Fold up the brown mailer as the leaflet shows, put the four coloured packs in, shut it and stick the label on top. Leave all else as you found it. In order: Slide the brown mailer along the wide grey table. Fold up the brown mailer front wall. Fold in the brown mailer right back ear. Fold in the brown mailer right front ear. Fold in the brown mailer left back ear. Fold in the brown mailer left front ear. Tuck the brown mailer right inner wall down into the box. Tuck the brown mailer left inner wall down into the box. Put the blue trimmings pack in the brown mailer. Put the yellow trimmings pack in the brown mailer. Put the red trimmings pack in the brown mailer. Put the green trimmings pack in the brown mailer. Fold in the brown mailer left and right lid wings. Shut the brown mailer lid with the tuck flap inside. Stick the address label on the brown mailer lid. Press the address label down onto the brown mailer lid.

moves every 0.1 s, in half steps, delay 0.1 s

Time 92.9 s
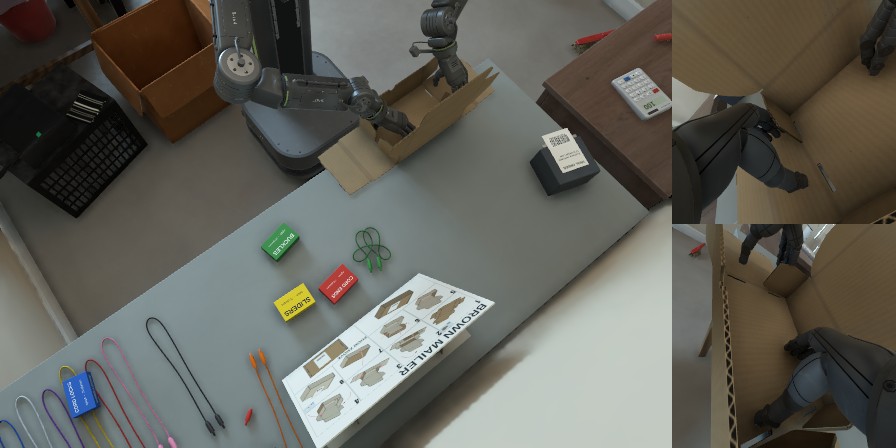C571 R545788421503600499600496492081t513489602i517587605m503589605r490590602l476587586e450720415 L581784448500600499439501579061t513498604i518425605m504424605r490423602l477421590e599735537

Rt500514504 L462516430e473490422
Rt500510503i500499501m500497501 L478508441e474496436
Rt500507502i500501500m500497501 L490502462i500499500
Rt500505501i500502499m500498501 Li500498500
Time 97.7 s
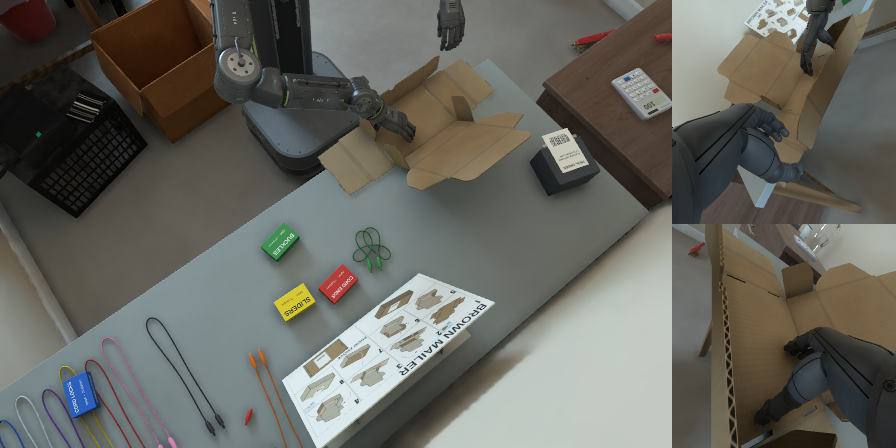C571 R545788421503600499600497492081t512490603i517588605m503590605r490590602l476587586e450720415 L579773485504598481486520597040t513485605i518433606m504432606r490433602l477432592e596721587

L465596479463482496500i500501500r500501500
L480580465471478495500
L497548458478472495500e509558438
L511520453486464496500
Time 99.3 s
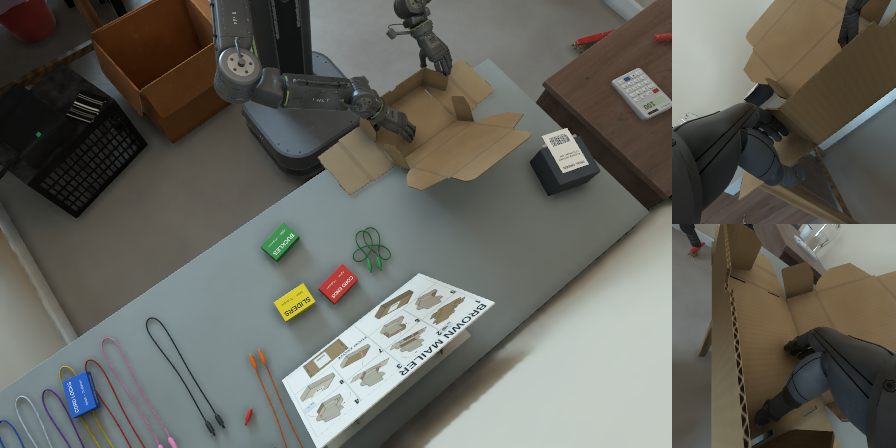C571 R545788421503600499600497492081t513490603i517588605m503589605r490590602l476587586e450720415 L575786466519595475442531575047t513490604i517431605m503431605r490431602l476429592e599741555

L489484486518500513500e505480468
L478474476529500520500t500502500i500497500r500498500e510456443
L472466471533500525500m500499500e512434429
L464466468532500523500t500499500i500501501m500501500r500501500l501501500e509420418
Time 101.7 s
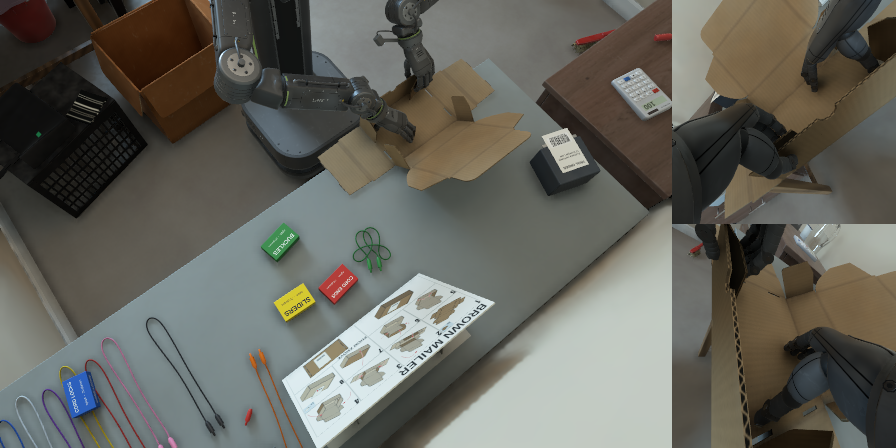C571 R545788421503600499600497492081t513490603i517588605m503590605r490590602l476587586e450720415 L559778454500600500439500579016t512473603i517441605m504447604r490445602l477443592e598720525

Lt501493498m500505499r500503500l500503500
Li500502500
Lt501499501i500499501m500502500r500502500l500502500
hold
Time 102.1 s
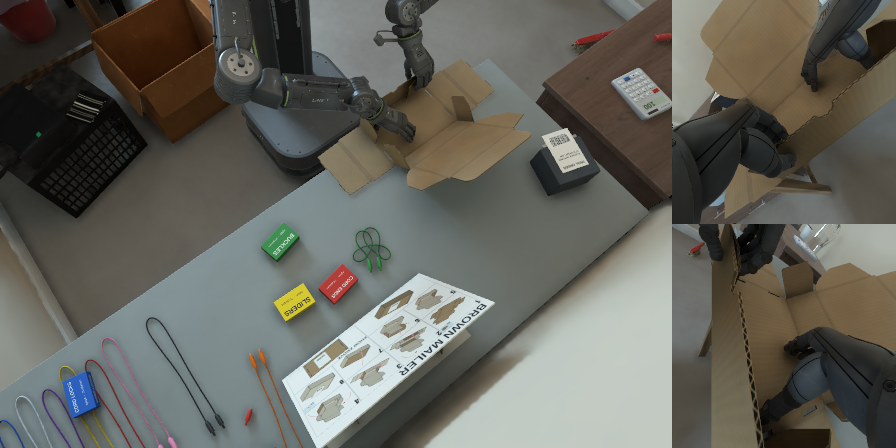C571 R545788421503600499600497492081t513490603i517588605m503590605r490590602l476587586e450720415 L559778453500600500439500579010t512470602i517445604m504450604r490448602l477446592e598720525

Lr500502500l500502500
L505500503499500498500t500499500m500501500r500501500l500501500e501494504
L519502511497500497500t500499499i500501499m500500499r500499500l500499500e506482513
L532502518497496497500e510470522
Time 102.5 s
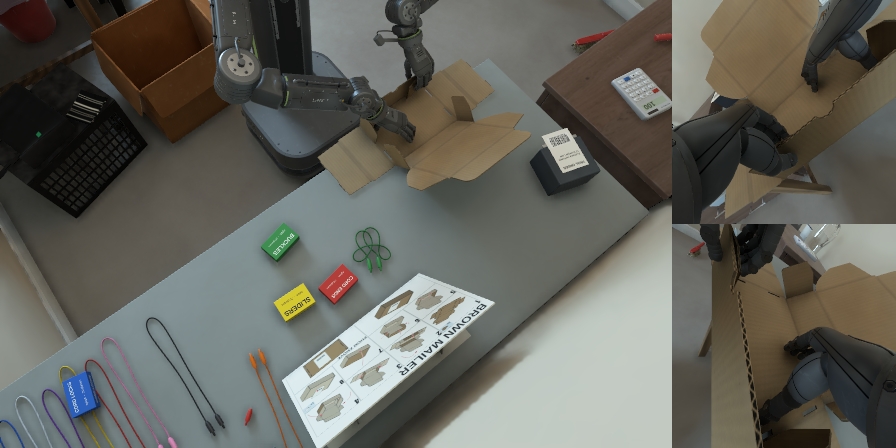C571 R545788421503600499600497492081t513490603i517588605m503590605r490590602l476587586e451720415 L559778454500600499439501580012t513472604i517443605m503450605r490450602l477448592e598719526

Re500510500 L542502523500490500500t500500499i500499500m500499500r500498500l500498500e511464527
L545500528501486502500t499498499i500500501m500501500r500499500l500499500e510458528
L548500534503484503500t499499499i500499500m500499500r500499500l500499500e510460535
L547496539501486502500t499504500i500495500m500494500r500494500l500494500e510460541
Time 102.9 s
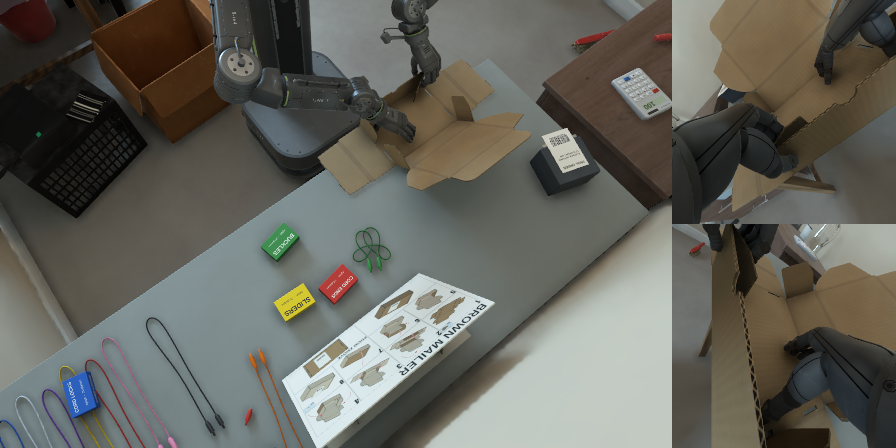C571 R545788421503600499600497492081t513490603i517588605m503590605r490590602l476587586e450720415 L565778457501600499436501577015t513474603i517442605m503449604r490448602l476446592e599714530

L545490540500490500500t499511501i500488500m500487501r500491500l499487500e509460547
L540478540497498497500t500508501i500494501m500492501r500492500l500492500e510460554
L532464536496506495500t500510501i500492501m500490501r500490500l501491500e509466559
L528452534494512492500t500505500i500497500m500496500r500495500l501497500e510472569
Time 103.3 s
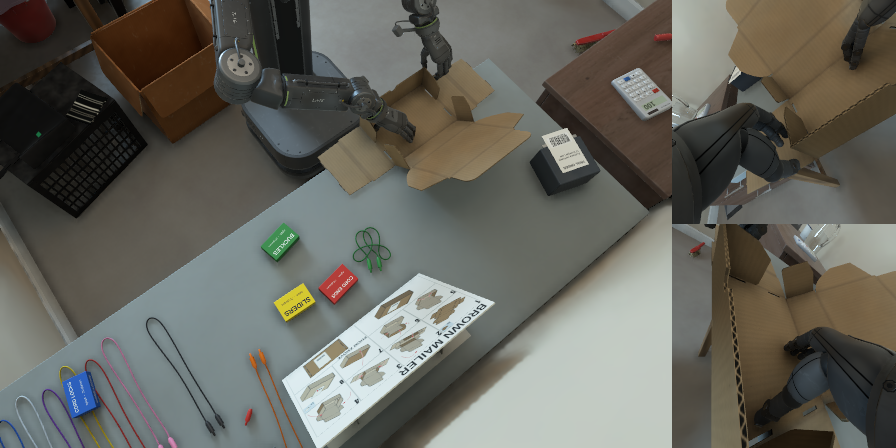C571 R545788421503600499600497492081t513490603i517588605m503590605r490590602l476587586e450720415 L574776465501600498432502573033t512482604i517434605m503439605r490439602l476436592e601706540

L525444531494516492500t500509500i500492500m500491500r500491500l501492500
L519452526495516494500t500508500i500493500m500492500r500492500l501495500
L510470515i500496500
L505488506499504498500i500501500l500498499
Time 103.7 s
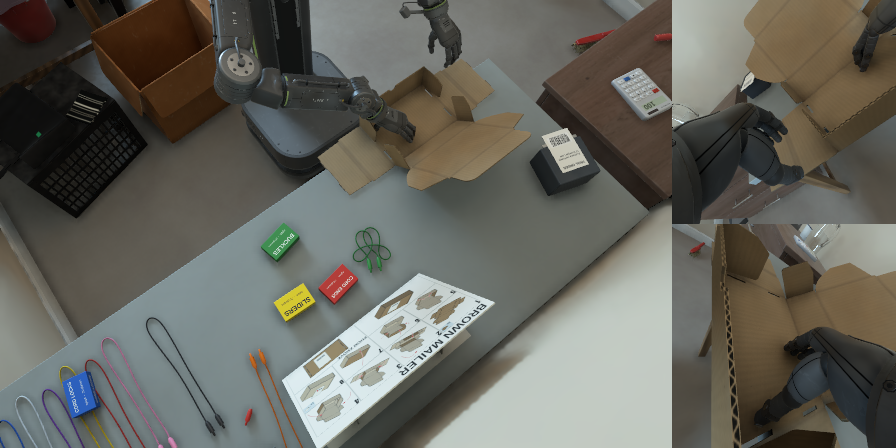C571 R545788421503600499600497492081t513490603i517588605m503590605r490590602l476587586e450720415 L578768470504600494438507578051t512491604i517426606m503429605r490429602l477428592e602703551

hold
L499500498
hold
L499500498500502500500t500503500i500498500m500497500r500498500l500497500
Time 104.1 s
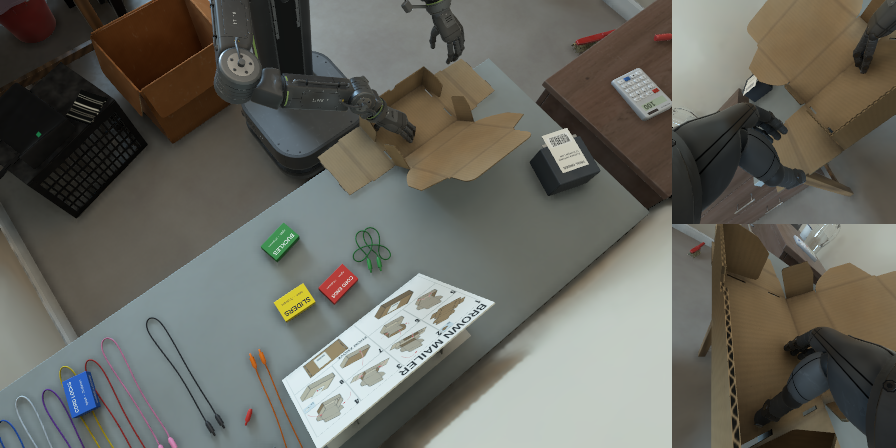C571 R545788421503600499600497492081t513490603i517588605m503590605r490590602l476587586e450720415 L578767470505600494439508579053t512493604i517427606m503428605r490427602l477426591e602703552

L501496492500516500500t500505500i500496500m500496500r500496500l500496499
L506494485503530500500t500503500i500498500m500498500r500498500l500498500
L506492479503540500500t500507500i500494500m500494500r500494500l500496498
L507492477504544502500t500503500i500497500m500497500r500497500l500497499
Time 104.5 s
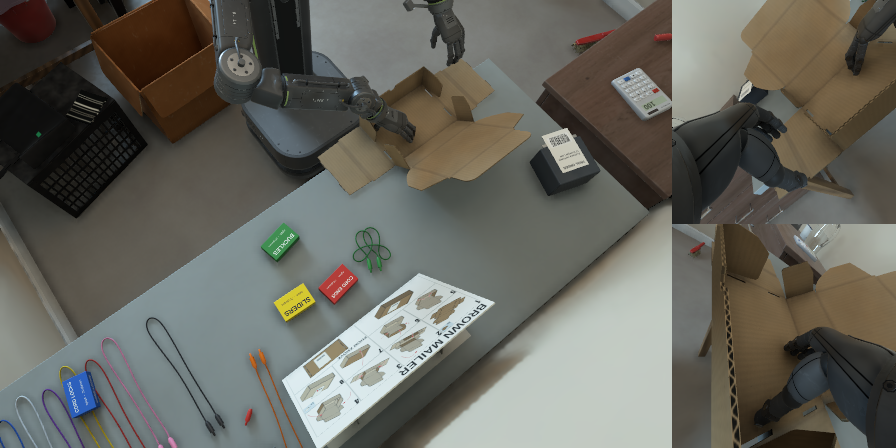C571 R545788421503600499600497492081t513490603i517588605m503590605r490590602l476587586e450720415 L579767469504600494448507585059t512497604i517425606m503425605r490424602l477424591e602703553

L507490477504546502500t500507500i500493500m500492500r500492500l500493497e498486510
L507490477504546502500t501503500i500497500m500497500r500497500l499496498
L507490477503548500500t501507500i500494500m500492500r500493500l499493497
L507490477503548500500t500503500i500497500m500497500r500497500l500497499
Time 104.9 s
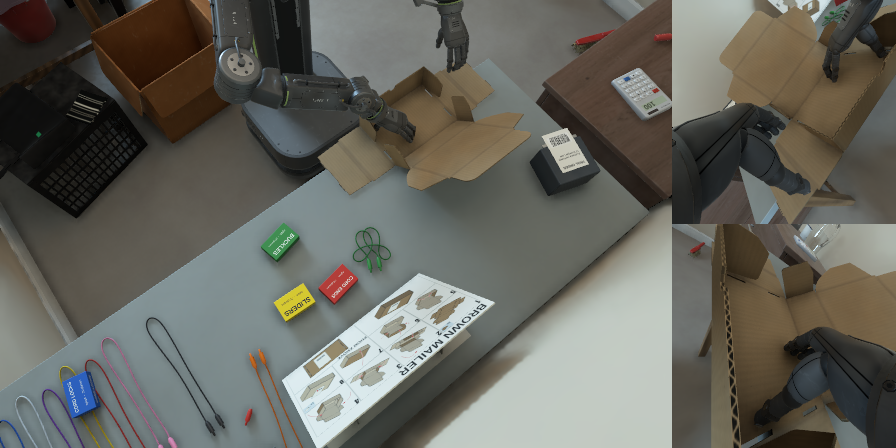C571 R545788421503600499600497492081t513490603i517588605m503590605r490590602l476587586e450720415 L580765464502600497476504597075t513505605i517417606m503417605r490417602l477417588e602701555

L507490477503546500500t500507498i500493498m500492499r500492499l500494497
L507490477503546500500t500503499i500498499m500497500r500497500l500498499
L507492477503546500500t500507497i500494497m500493498r500493498l500495497
L507492474503546500500t500503499i500497499m500500501r499500500l500499500
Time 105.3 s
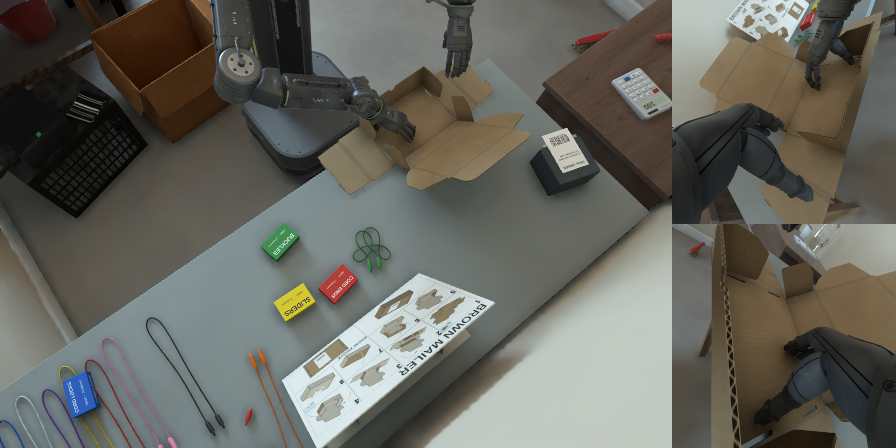C571 R545788421503600499600497492081t513490603i517588605m503590605r490590602l476587586e450720415 L581764461500600499503501600081t513510603i517414605m503410605r490410602l476412586e602699554

L507494471503546500500t500505498i501491496m500495498r500495498l500497498
L509496467502546499500t500502499i500495498m500498499r500498499l500497498
L513502462502548499500t500507496i500488494m500492495r500492495l500494496e500518459
L515504457499548498500t500504498i500497498m500499499r500499499l500498499e498522450
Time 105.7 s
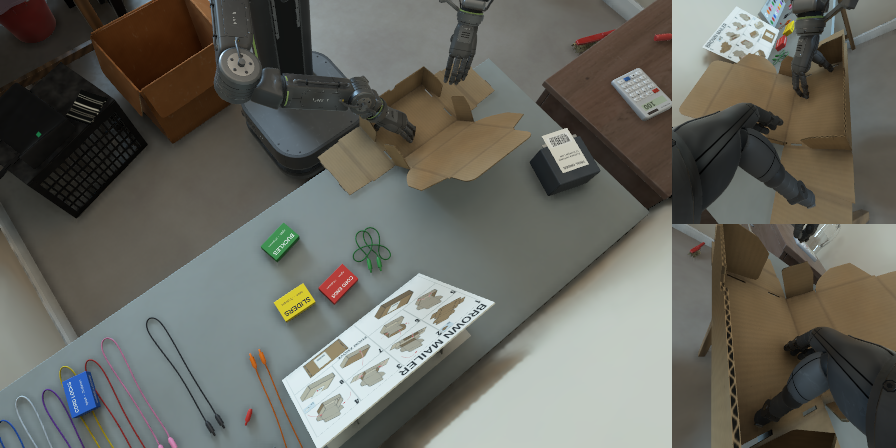C571 R545788421503600499600497492081t513490603i517588605m503590605r490590602l476587586e450720415 L583763455500600500529500596081t513515601i517408603m503406603r489405600l476408583e602701548

L514506453497548497500t500505497i500491495m500495497r500494497l500496496e497530446
L514508453497546497500i500495496r500497498l500496497e495536440
L514508453497546497500t499507495i500489492m500491494r500492494l500494494e492538439
L512510454499546498500t499505497i500497497m500499499r500499499l500498499e489540435
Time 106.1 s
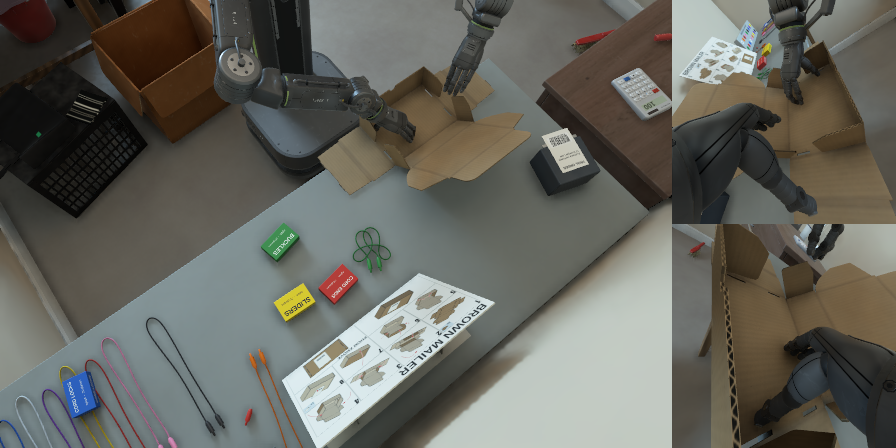C571 R545788421503600499600497492081t513490603i517588605m503590605r490590602l476587586e450720415 L586764448501600500551500586081t513520598i517403601m503401600r489401597l476404579e601705541

L513512456497548500500t499505496i501492493m500495496r500495496l499496496e483534431
L513520459496546498500t501502499i500498498m500499499r500499499l499497497e481536428
L510548461496534498500t501505495i500493494m500493494r500493495l499495495
L508578465499522498500t501505495i500494495m500493494r500492494l499495495
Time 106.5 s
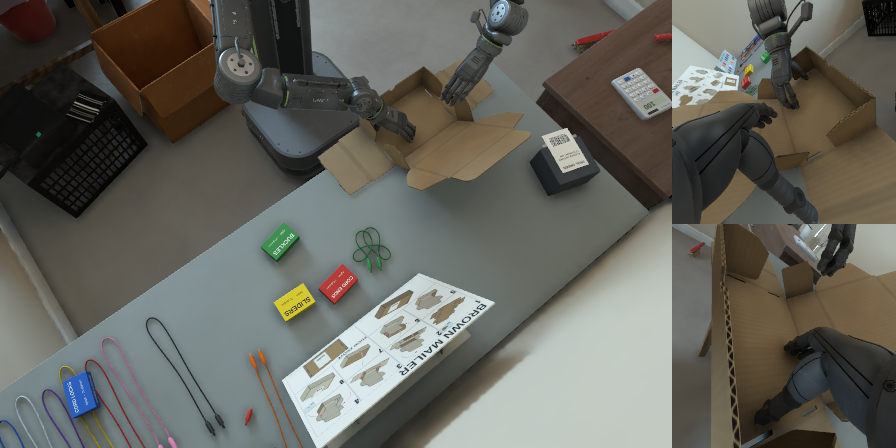C571 R545788421503600499600497492081t513490603i517588605m503590605r490590602l476587586e450720415 L588768440501600497574501567081t513527594i517396594m503396596r489396593l476399575e598712527

L507596474l499495494
L505598481l499497496
L501582489
L497562497t500501499e490530485
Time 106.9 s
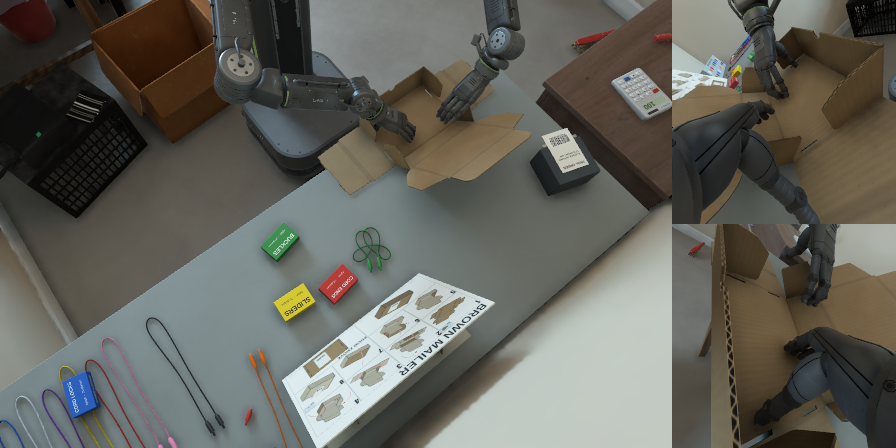C571 R545788421503600499600497492081t513490603i517588605m503590605r490590602l476587586e450720415 L589782437501600498577500564081t513530590i518390590m503390591r489389588l474395570e596720521

L491538505
L484522513
L483512517
L479510519
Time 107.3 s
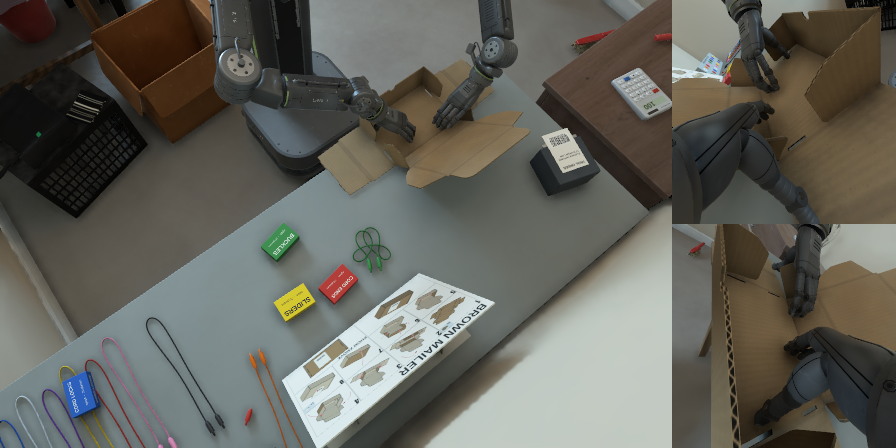C571 R545788421503600499600497492081t513490603i517588605m503590605r490590602l476587586e450720415 L588788437502600497577500564081t513531589i518390590m503390591r489389587l474396571e595724521

L479510519
L478512520
L478512518
L478512518
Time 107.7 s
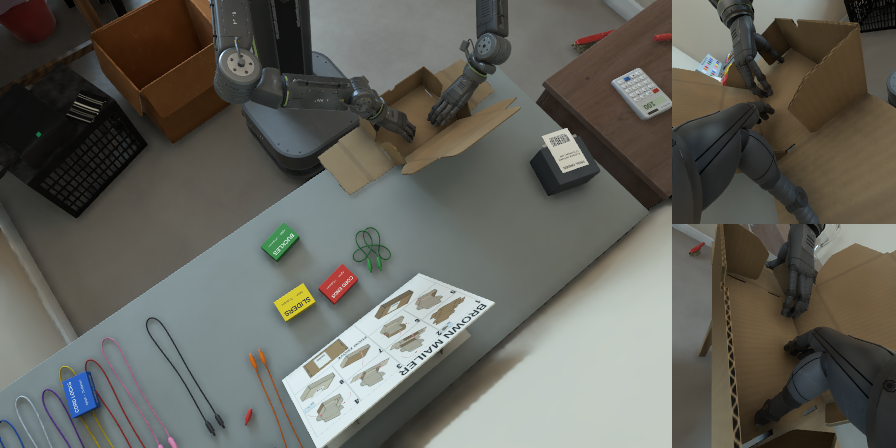C571 R545788421503600499600497492081t513490603i517588605m503590605r490590602l476587586e450720415 L584789440502600497577500564081t513531589i518390590m503390591r489389587l474396571e597724524

L484508513
hold
hold
hold
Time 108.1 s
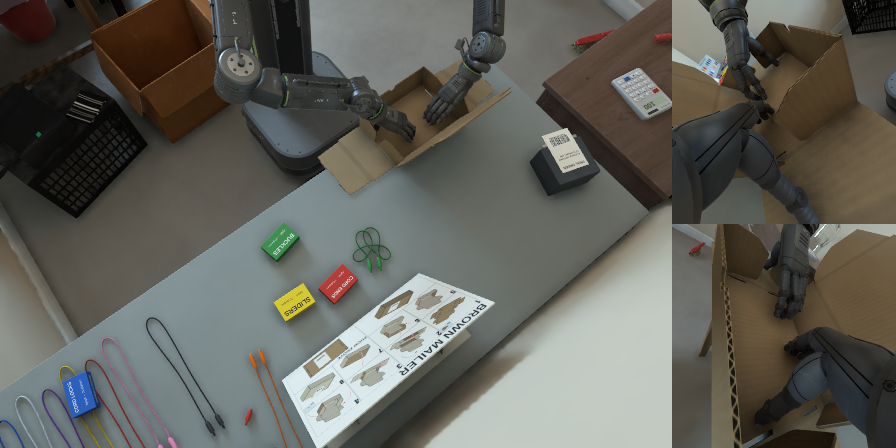C571 R545788421503600499600497492081t513490603i517588605m503590605r490590602l476587586e450720415 L582790442502600497577500564081t513531589i518390590m503390591r489389587l474396571e598723526

L492504509
L485508517
L480510523
L482510522
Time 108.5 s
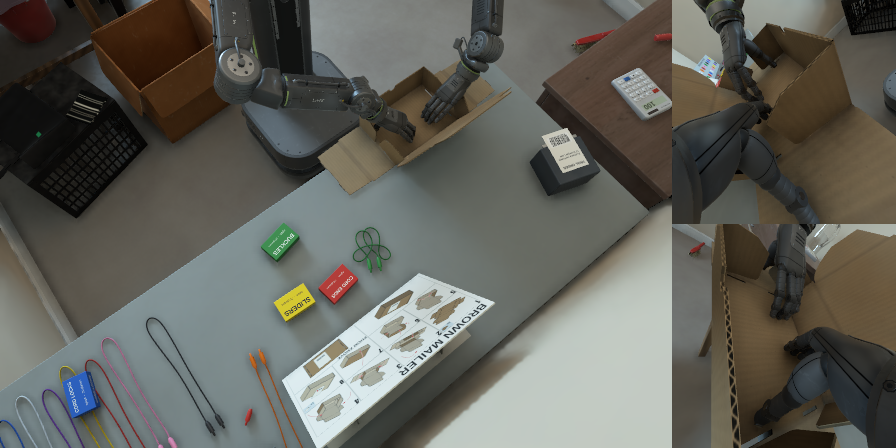C571 R545788421503600499600497492081t513490603i517588605m503590605r490590602l476587586e450720415 L581791444502600497577500564081t513531589i518390590m503390591r489389587l474396571e598724527

L485512517e503498507
L492516512
L495516507m501500501
hold
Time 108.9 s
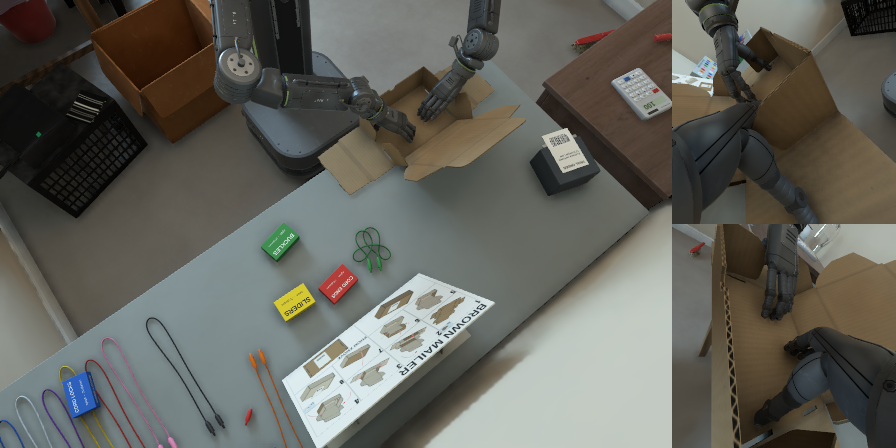C571 R545788421503600499600497492081t513490603i517588605m503590605r490590602l476587586e450720415 L579792446502600497577501564081t511531588i517389589m501388589r489389587l474396571e599723530

Lm503502502
Lm503503503
Lt503500501m504503503
Li502501501
L498504501t502497504i501501501m502503503r500504504l501502502
L500490503t501494505i501504503m501505503
L500474503t501489507i500507504m501506503r500506504l501503503
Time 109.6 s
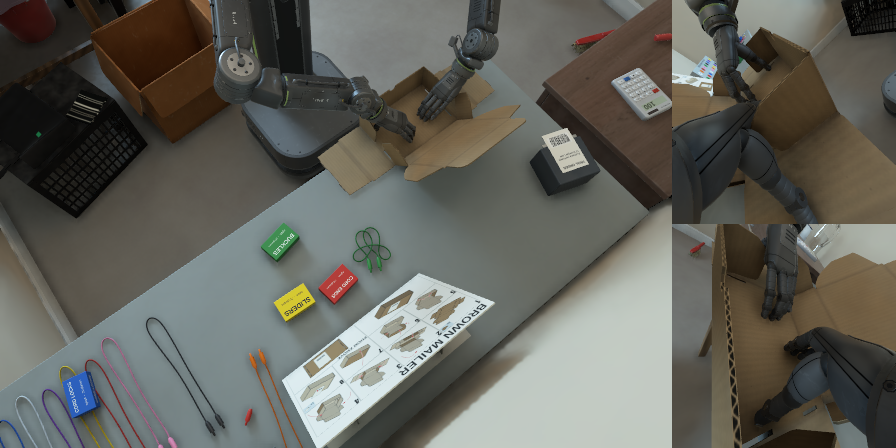C571 R545788421503600499600497492081t513490603i517588605m503590605r490590602l476587586e450720415 L579792446502600497577501564081t511531589i517390590m503387590r489390589l475397573e599723530

L500460503t501485509i500509505m500507503l500501501
L500452500t501487507i500507504m500505502r500503502
L503452497t501491505m500503502l500499499
L506460495t501510494i500497499m500499501l500503502
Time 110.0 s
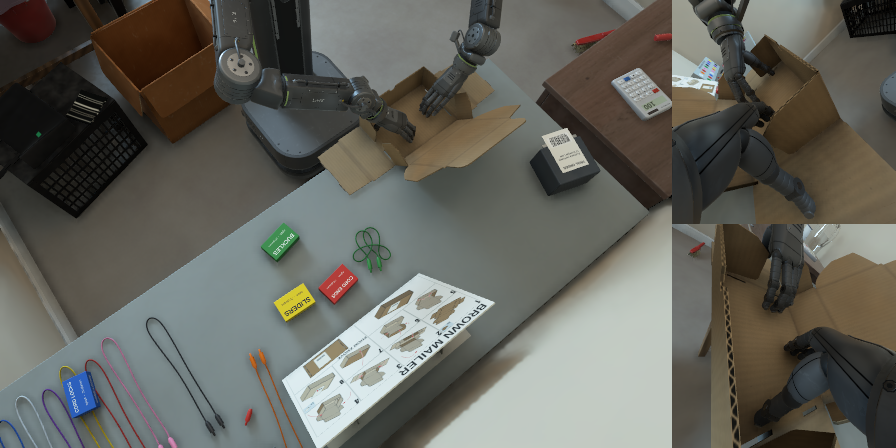C571 R545788421503600499600497492081t513490603i517588605m503590605r490590602l476587586e450720415 L579786447502600497577500564081t512517598i517399595m503395593r489395593l476401577e600720531

L507472492t500507498i500501503m500503505r500505503l500505504
L508480488499500498500t500501501i500507506m500509508r500510507l500509508e497488490
L510486487t500494504i500511507m500512508r500512507l500505504
L510490487t500494504i500513507m500513507r500511506l500507504
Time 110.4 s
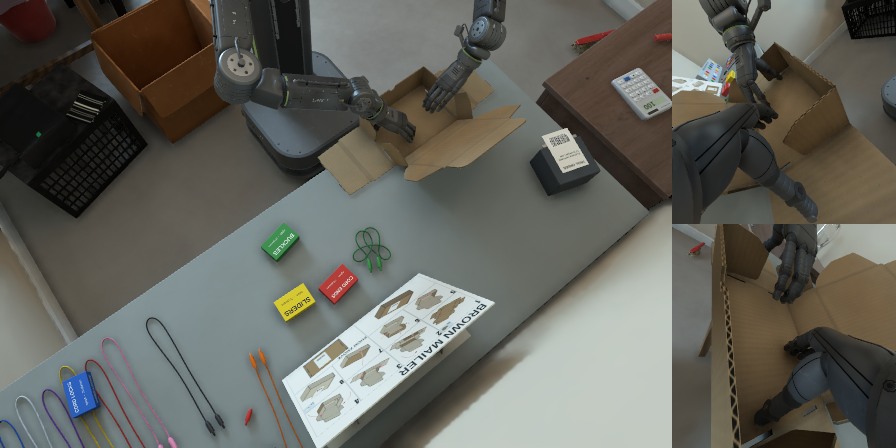C571 R545788421503600499600497492081t513490603i517588605m503590605r490590602l476587586e450720415 L580781445502600497577500564081t513520598i517402599m504400600r489402598l476408583e600717530

L510492487t500494503i500505503m500511504r500505503
L510494484t500494503i500507503m500511502r500507502l500504502
L512492483499500498500t500493503i500504502m500504501l500500501
L513494482t500489503i500509502m500506501r500505500l500503502
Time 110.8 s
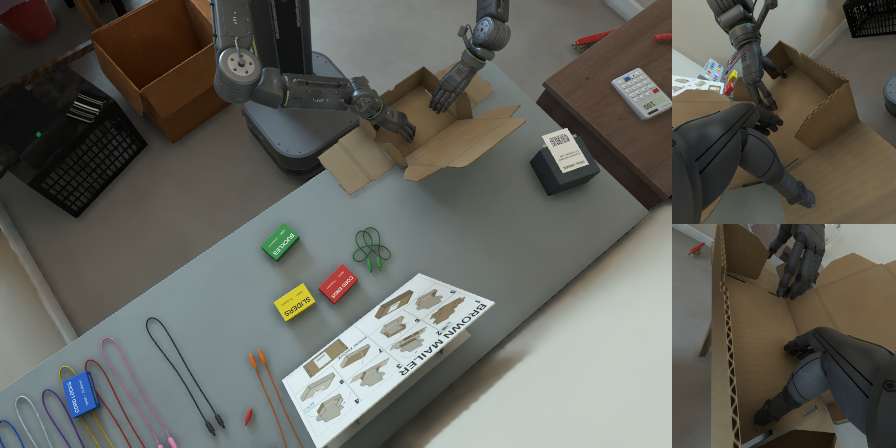C571 R545788421503600499600497492081t513490603i517588605m503590605r490590602l476587586e450720415 L582780443502600497577500564081t513514602i517411604m504413605r489411602l476414586e599717529

L513492484t500489502i500506501m500506501r500504500l500504503
L510494487i500503500m500505500r500504500l500505503
Li500497499m500503500r500505500l500502501
L502498496l500502501
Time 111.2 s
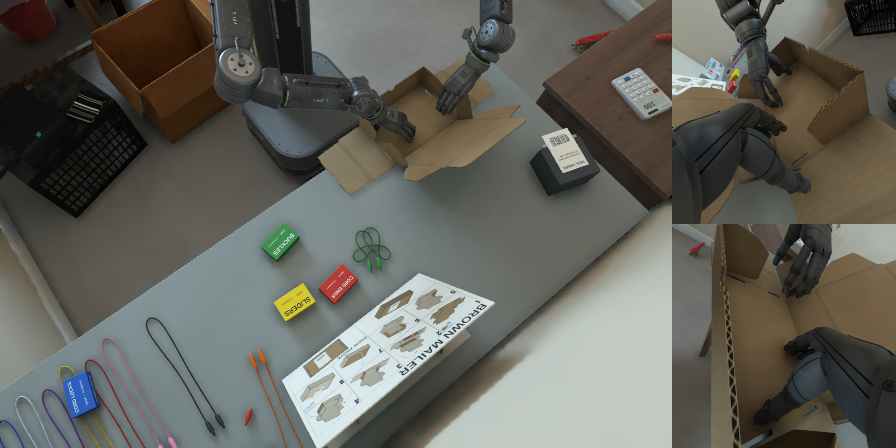C571 R545788421503600499600497492081t513490603i517588605m503590605r490590602l476587586e450720415 L584779440503600496577500564068t513501605i517422607m504420606r489418602l476419589e598718526

hold
Lt500496500i501502498m500504500r500504500l501503501
L502500499i500494499m500501500r500501500l501501501
Lt500489501i500499500m500503500r500501500l500501500
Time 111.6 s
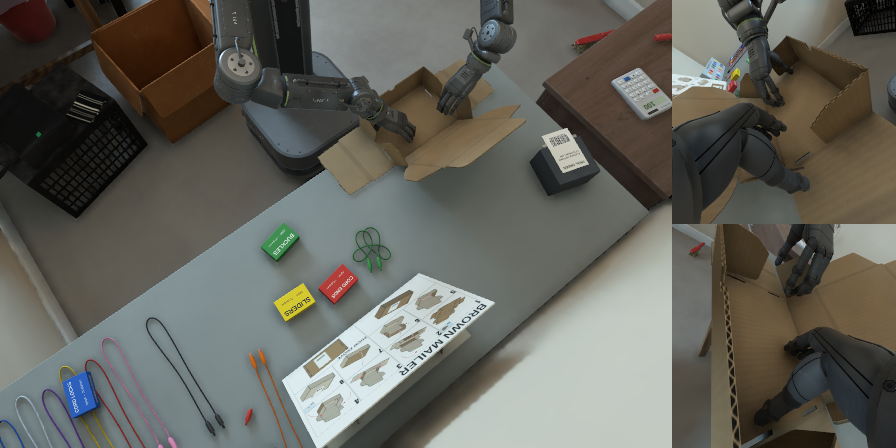C571 R545788421503600499600497492081t513490603i517588605m503590605r490590602l476587586e450720415 L585779440503600496577500564064t513499605i518422607m504423606r489422602l477421590e598718526

Lt500498500i500498499r500502500l500502501
Li500507499
hold
Li500504498
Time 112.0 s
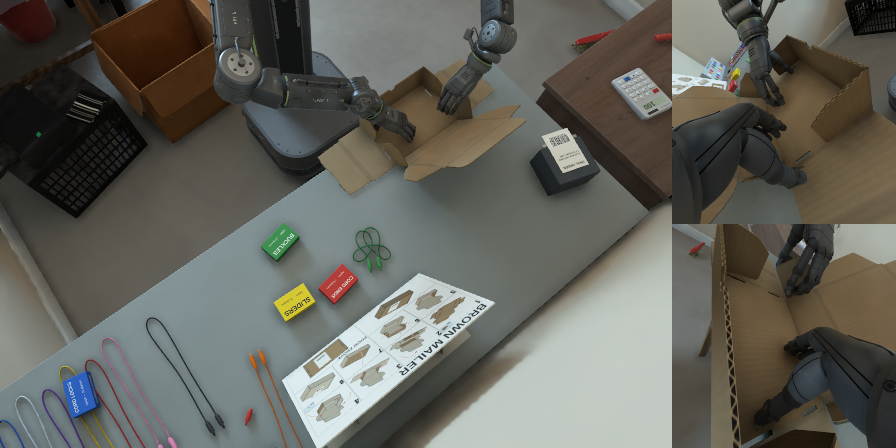C571 R545788421503600499600497492081t513490603i517588605m503590605r490590602l476587586e450720415 L585779440503600496577500564059t513495605i517421607m504424606r489424602l477423591e598718526

Lt500493500i500495500m500503500
Lt500499500i500499500m500502500r500502500l500502501
L497502500i500501500m500500499r500504500l500504501
Lt500494500i500508500m500501500
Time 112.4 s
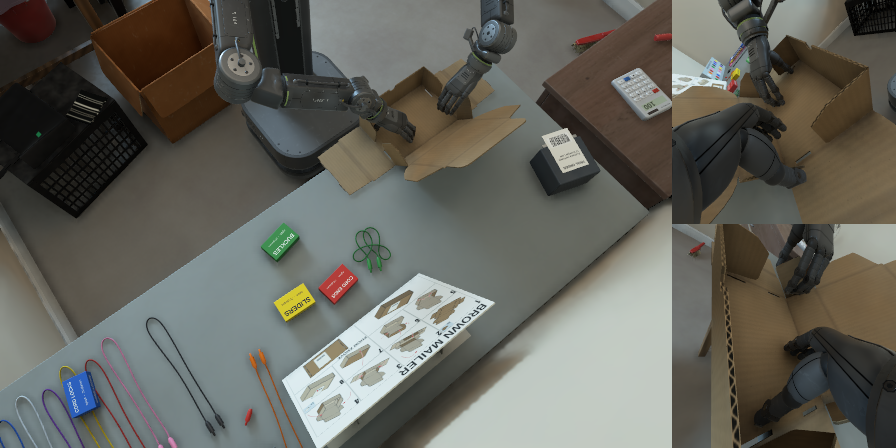C571 R545788421503600499600497492081t513490603i517588605m503590605r490590602l476587586e450720415 L585779440503600496577500564056t513493605i517423606m504426606r490425602l477424591e598718526

Lt500499500i500499500m500502500r500502500l500501500
L500500500i500503500m500503500
hold
L500500500t500497500i500508500m500505500r500504500l500504500
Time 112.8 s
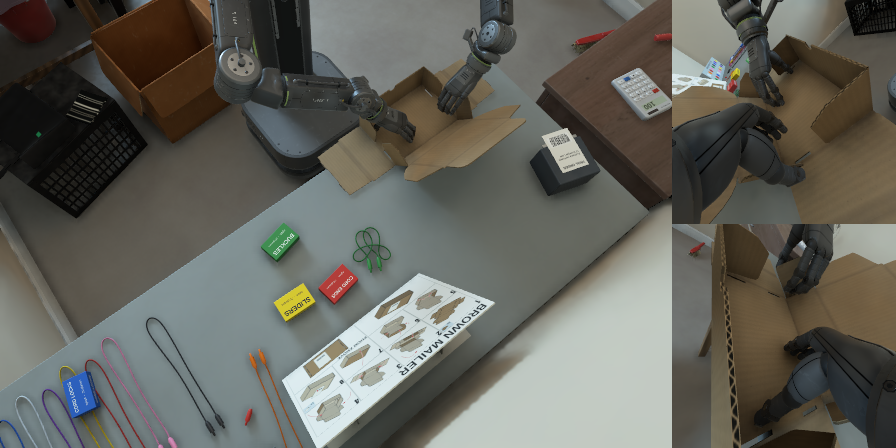C571 R545788421503600499600497492081t513490603i517588605m503590605r490590602l476587586e450720415 L585779440503600496577500564052t513491605i517425606m504428605r490428602l477427592e598718526

Lt500495500i500499500m500502500r500503500l500503500
L500502500t500499500i500499500m500502500r500502500l500501500
Lt500499500i500503500m500502500r500502500l500501500
Lt500494499i500504499
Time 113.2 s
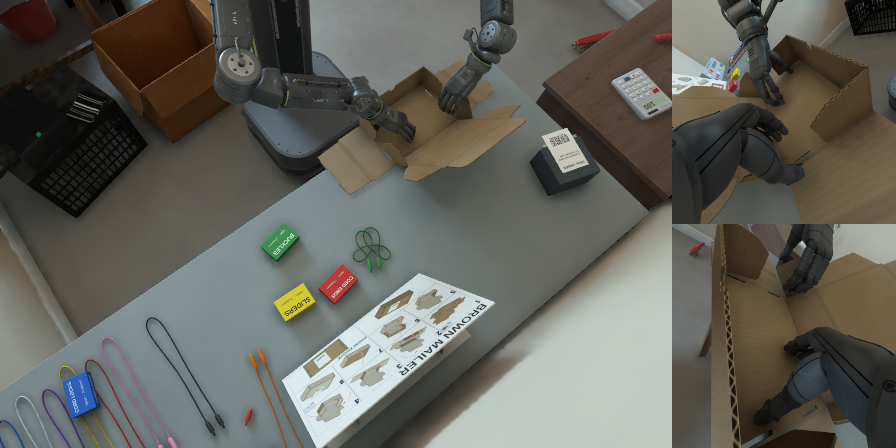C571 R545788421503600499600497492081t513490603i517588605m503590605r490590602l476587586e450720415 L585779440503600496577500564046t513489605i517428606m504431605r490431602l477429592e598718526

Lt500499500i500499500
Li500501500
hold
Lt500498500i500504500m500504500r500504500l500504500
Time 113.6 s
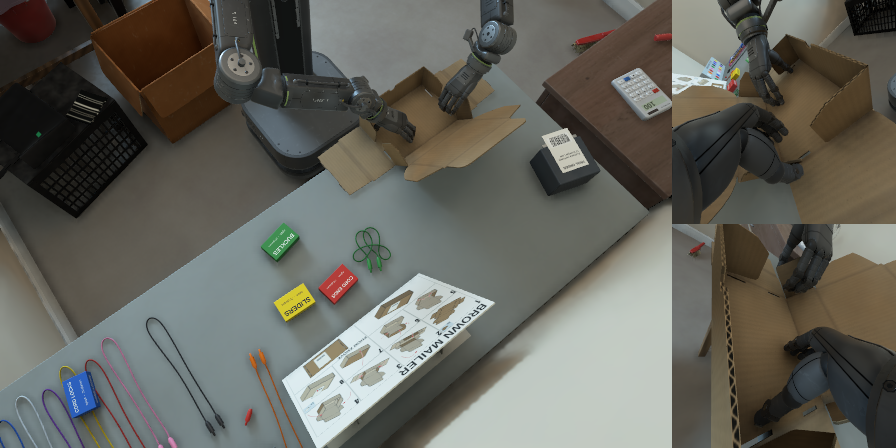C571 R545788421503600499600497492081t513490603i517588605m503590605r490590602l476587586e450720415 L585779440503600496577500564043t513487605i517430606m504433605r490432602l477431592e598718526

Li500505500
Li500501500m500501500
Lt500490498i500505499m500502499
Lt500496500i500505500m500504500r500504500l500503500
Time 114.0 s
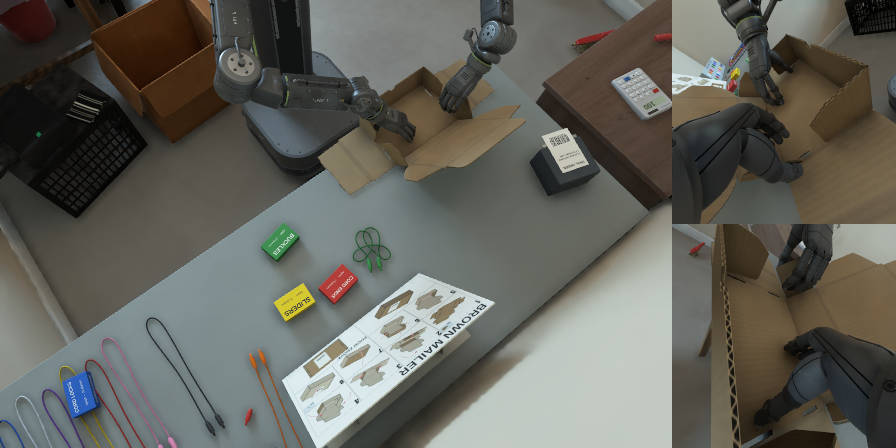C571 R545788421503600499600497492081t513490603i517588605m503590605r490590602l476587586e450720415 L585779440503600496577500564037t513485605i517435606m504436605r490436602l477434592e598718526

Lt500497500i500503500m500502500l500504500
Lt501492499i500506499m500504500
Lt500501500i500502500m499500500
Lt500495499i500504499m500502500r500504500l500504500
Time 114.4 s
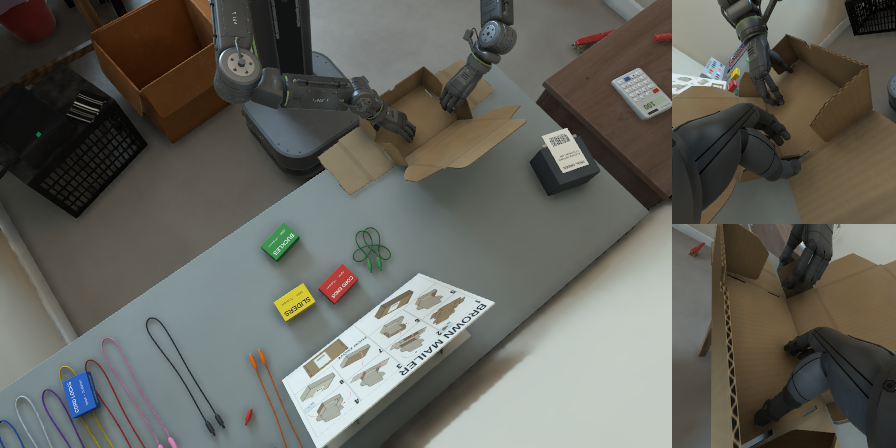C571 R545788421503600499600497492081t513490603i517588605m503590605r490590602l476587586e450720415 L585779440503600496577500564027t513479604i517440605m504439605r490440602l477438592e598718526

Lt499501500i500501500m500502500r500502500l500502500
Lt500499500m500501500r500503500l500503500
Lt501492498i500505499m500502499
Lt500501500i500500501m500502500
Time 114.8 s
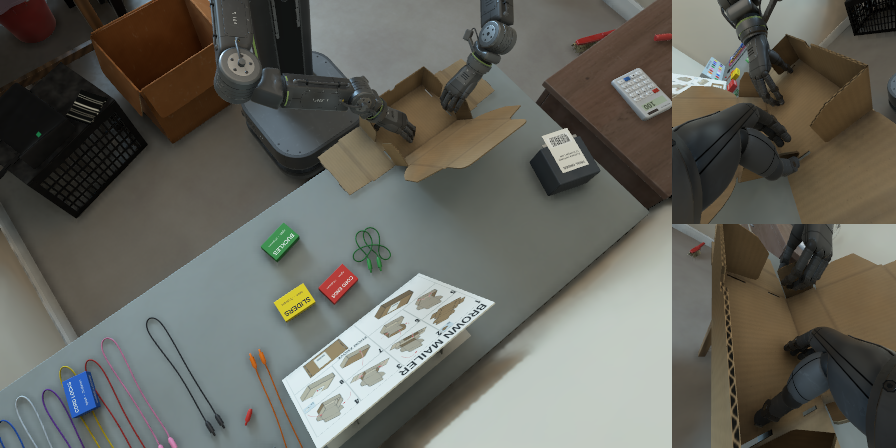C571 R545788421503600499600497492081t513490603i517588605m503590605r490590602l476587586e450720415 L585779440503600496577500564023t513477604i517443605m504441605r490442602l477441592e598718526

Lt500498500i500501500m500501500
Lt500492498i500504499m500503499
Lt500502501i500501500m500499500
Lt500498500i500503500m500501500r500503500l500503500
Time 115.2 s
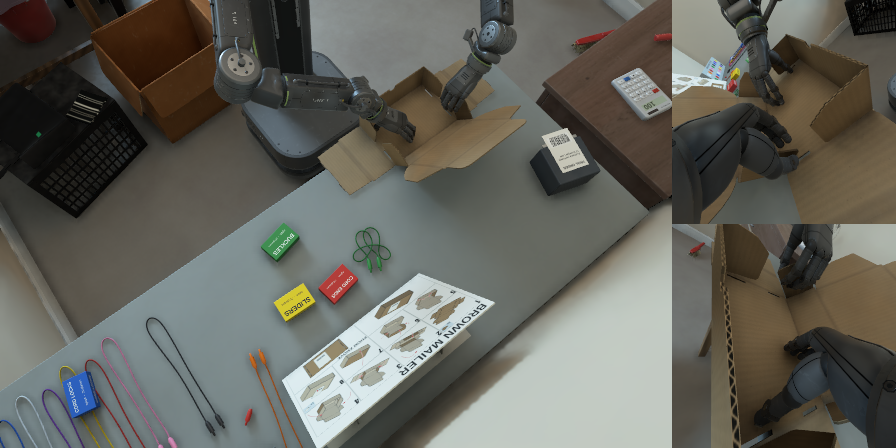C571 R545788421503600499600497492081t513490603i517588605m503590605r490590602l476587586e450720415 L585779440503600496577500564016t513473603i517445605m504443605r490443602l477442592e598718526

Lt501492498i500505499m500503500
Lt502484494i500510497m500506499r500503500
Lt499503502i500499501m500503501
Lt499504502i500498501m500499501r500504500l500504500
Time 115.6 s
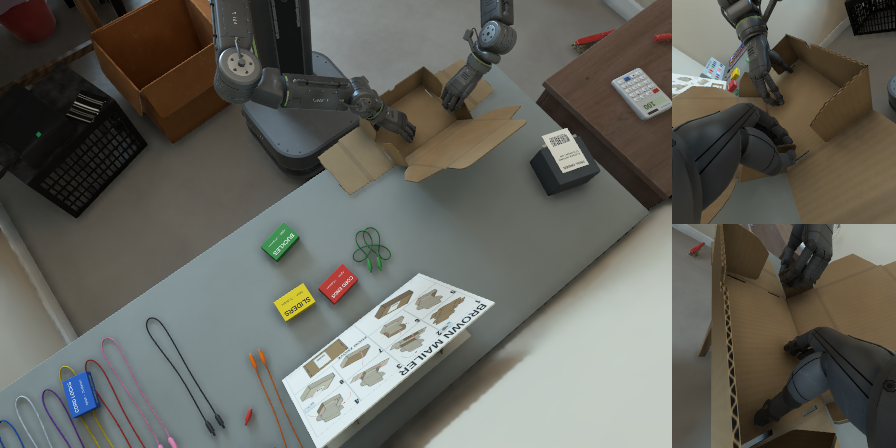C571 R545788421503600499600497492081t513490603i517588605m503590605r490590602l476587586e450720415 L585779440503600496577500564002t514464601i517452603m504447604r490447602l476445592e598718526

L497500500t500499500i500501500m500499500
Lt502486494i500509497m500504498
Lt502484493i500509497m500505498
Lt501488495r500503500l501503500
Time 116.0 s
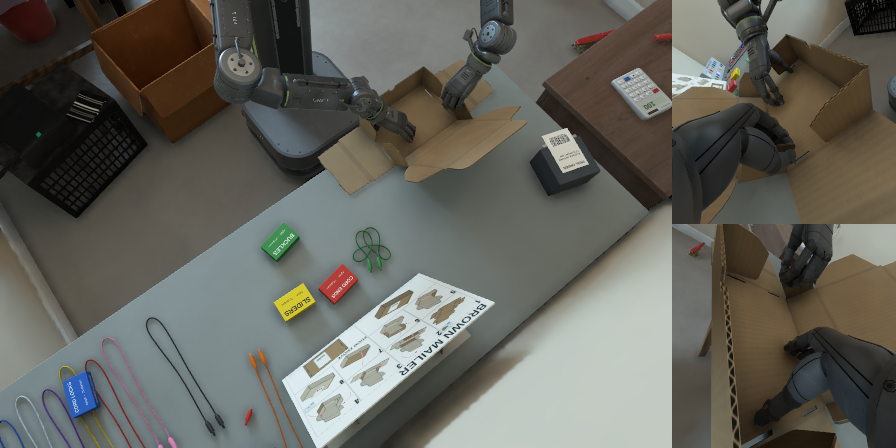C571 R545788421503600499600497492081t513490603i517588605m503590605r490590602l476587586e450720415 L585779440503600496577500564001t514464601i517452604m504449604r490450602l476448592e598718526

Lt501490496i500508497
hold
Lt501490496i499509497m500502500r500503499
Lt501489496r500504498l500501500
Li499509497
Lt501488495i500510497l500502500
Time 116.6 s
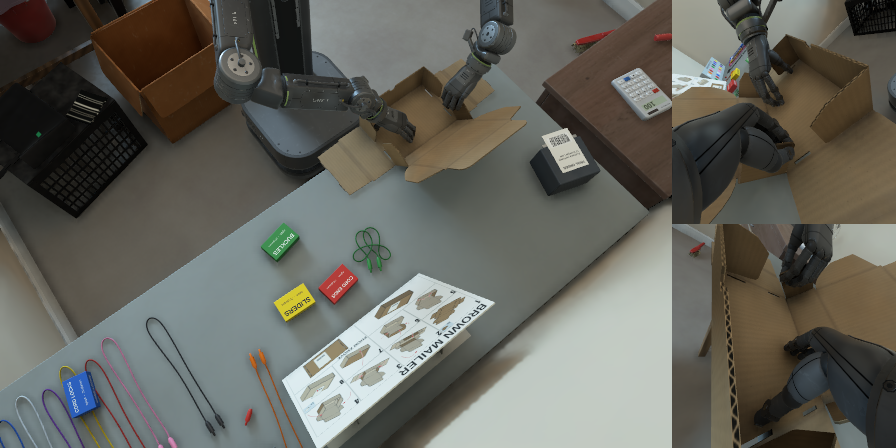C571 R545788421503600499600497492081t513490603i517588605m503590605r490590602l476587586e450720415 L585779440503600496577500564000t513463602i517453604m503451604r489452602l477451592e598718526

Lt501487494m500502499r501502499
Lm500503499
Li499511495l500502499
Lr500502499
Li499511496
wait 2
L500502500
L501502502
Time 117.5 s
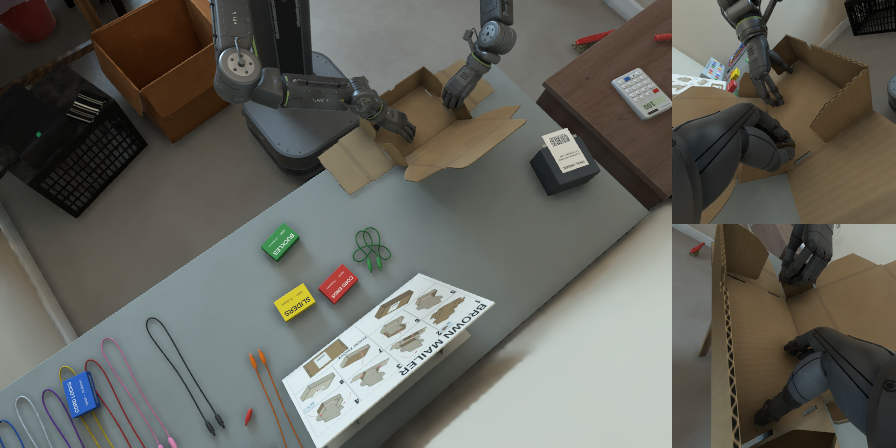C571 R545788421503600499600497492081t513490603i517588605m503590605r490590602l476587586e450720415 L585779440503600496577500564000t513464602i518454605m503452604r490452602l477453592e598718526

hold
hold
hold
L498508504
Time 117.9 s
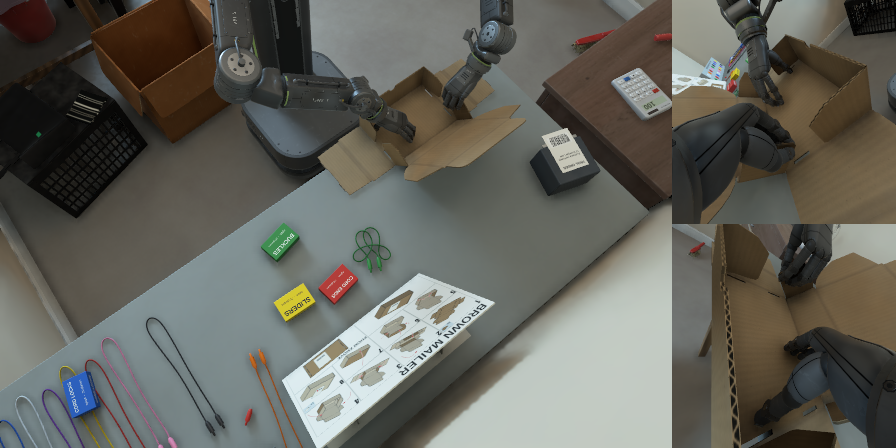C571 R545788421503600499600497492081t513490603i517588605m503590605r490590602l476587586e450720415 L585779440503600496577500564000t514464602i518454605m503452604r490452602l477453592e598718526

L493516508
L492524512t502485494i498511495r500501500l501501500
L490528513
L492532512
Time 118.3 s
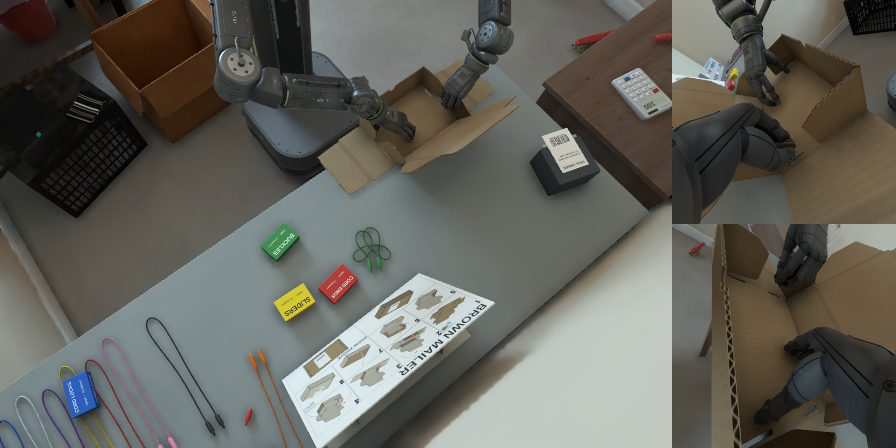C571 R545788421503600499600497492081t513490603i517588605m503590605r490590602l476587586e450720415 L584781441503600496577500564000t514464603i517454605m503452603r490452602l478452592e598719527

L493532508e500508503
L495532507500500500500t501486493r500502499l499501500
L498530504
L498526501
